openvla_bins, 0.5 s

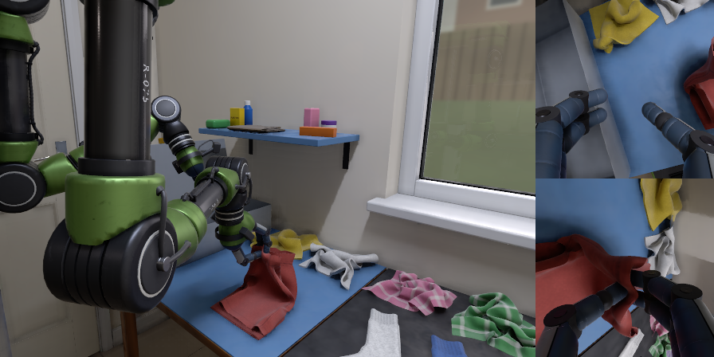R -18 177 805, 45 58 68, 51 -79 34, 0, tips 0 -5 140, 12 7 144, -12 8 144. L -155 45 895, 32 76 56, 37 44 -82, 36, tips 0 27 145, 12 -26 147, -12 -26 147. Base. Camera 467, 1 -98 -22

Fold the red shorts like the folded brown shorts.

105 151 102 138 130 119 0 128 128 128 128 128 128 128 128 128 128 128 128 128 128 128 73 128 128 128 128 128 128 128 128 128 128 128 128
